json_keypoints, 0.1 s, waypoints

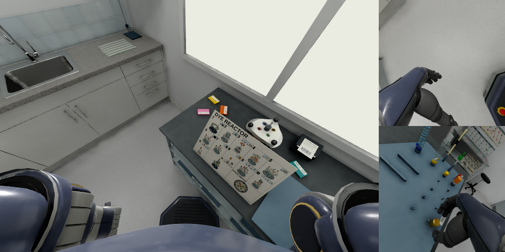R -14 -453 858, 0 0 -100, -57 -82 0, 37, tips 15 21 124, 24 73 125, 6 73 126, -10 40 66, -21 39 60. L 28 467 594, -38 -44 -81, -38 -72 57, 96, tips 15 12 123, 21 -106 124, 4 -106 125, -13 -107 122, -28 -104 102. Base. Camera 102 4 1571, 57 2 -82, 4 -100 0
{"right": {"points": [-13.8, -453.9, 977.6, 2.6, -430.0, 857.7, -30.1, -476.8, 857.5], "thumb": [15.1, 20.8, 124.2], "index": [24.1, 72.7, 125.4], "middle": [6.5, 73.1, 125.7], "ring": [-9.8, 40.1, 66.0], "little": [-21.2, 38.7, 59.5]}, "left": {"points": [74.2, 520.4, 691.5, 6.2, 425.4, 627.3, 50.4, 509.5, 560.8], "thumb": [15.1, 12.0, 123.1], "index": [21.1, -105.7, 124.2], "middle": [4.0, -106.2, 125.3], "ring": [-12.5, -106.9, 121.5], "little": [-28.1, -104.4, 102.2]}, "base": [0.0, 0.0, 0.000]}

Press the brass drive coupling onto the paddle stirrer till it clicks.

{"right": {"points": [-14.8, -455.5, 971.7, 0.8, -432.7, 851.8, -30.3, -477.3, 851.6], "thumb": [15.1, 22.8, 124.2], "index": [24.1, 70.7, 125.4], "middle": [6.5, 70.1, 124.7], "ring": [-9.9, 40.3, 65.4], "little": [-21.0, 38.7, 59.5]}, "left": {"points": [74.9, 520.8, 691.3, 7.0, 425.3, 627.8, 50.6, 509.3, 560.7]}, "base": [0.0, -0.1, -0.001]}
